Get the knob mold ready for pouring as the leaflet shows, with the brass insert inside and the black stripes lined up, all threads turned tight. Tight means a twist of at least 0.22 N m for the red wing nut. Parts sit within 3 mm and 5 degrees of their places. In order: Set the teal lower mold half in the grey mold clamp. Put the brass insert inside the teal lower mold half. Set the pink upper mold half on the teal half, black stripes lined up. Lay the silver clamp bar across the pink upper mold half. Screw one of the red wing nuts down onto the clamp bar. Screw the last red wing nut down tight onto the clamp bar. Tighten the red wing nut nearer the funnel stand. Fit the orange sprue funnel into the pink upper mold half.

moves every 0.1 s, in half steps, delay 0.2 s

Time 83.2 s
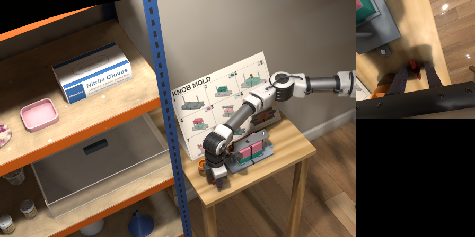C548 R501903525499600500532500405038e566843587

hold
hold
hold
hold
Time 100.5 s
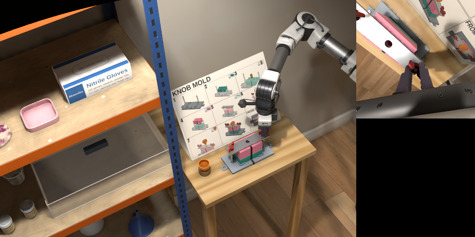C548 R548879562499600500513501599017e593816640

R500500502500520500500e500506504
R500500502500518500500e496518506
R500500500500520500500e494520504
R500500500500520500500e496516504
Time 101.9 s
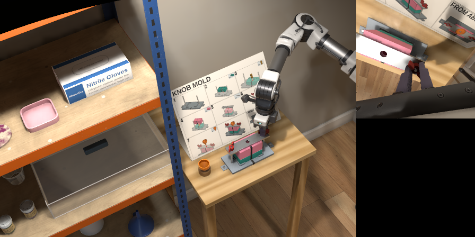C548 R548879562499600500542501591017e593818640

hold
hold
R500494500500498500500
R500468500500494500500
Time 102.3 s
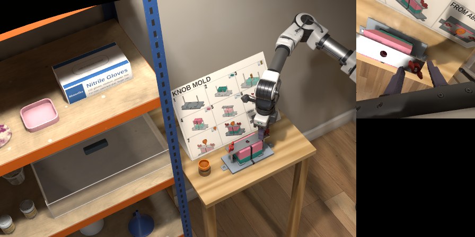C548 R548879562499600500542501591050e593818640

R496438498500484500500
R484418490500458500500
R469414481500434500500
R453428473500422498500
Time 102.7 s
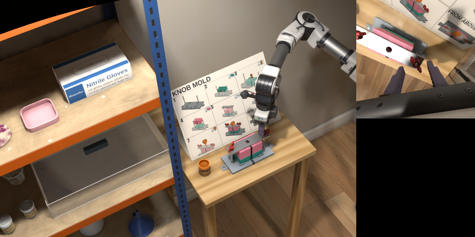C548 R548871561499600500534501594050e593816640

R445448468500420498500
R437470464500418500500
R433488464500418500500
R431508466500420500500
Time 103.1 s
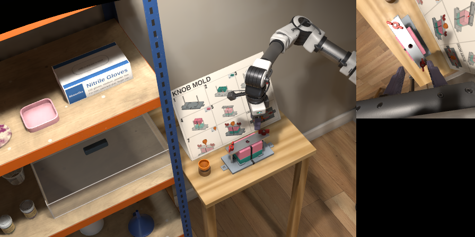C548 R538857556500600500479500598050e587814631

R433526466500420500500
R437548468498420502500
R445564474498422502500
R460574483500438502500
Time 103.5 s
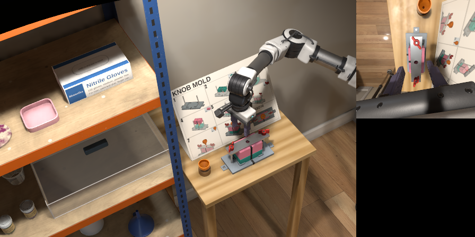C548 R524859548501600500429500571050e578819619

R478572491500458502500
R490560498500478502500
R496544500
R500528500
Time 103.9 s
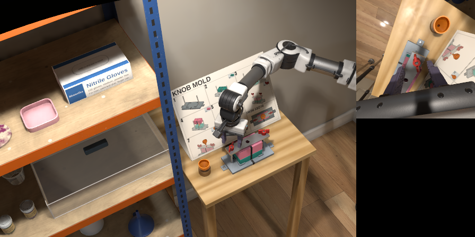C548 R517874545500600500408500538050e573828614

R502516500
R500508500
hold
R500500500
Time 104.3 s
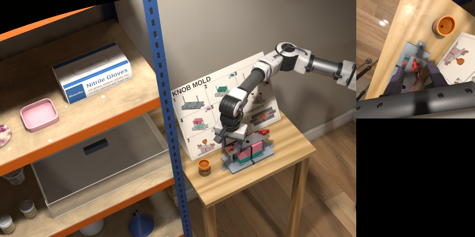C548 R516879545499600500407499537050e573831615

hold
R500498500500500500460
R500500500500500500460
R500500500500500500460
hold
R500500500500500500460
R500500500500500500467
